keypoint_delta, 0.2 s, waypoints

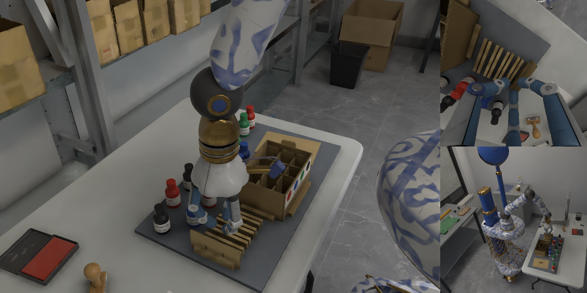R -10 494 461, 0 100 0, -51 0 -86, 17, tips 0 -16 146, 14 8 146, -14 8 147. Base. Camera 1147, -1 59 81, 100 3 0

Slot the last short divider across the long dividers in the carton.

R488504483498501500498500500t500500500i501500500m499500500 B500500500
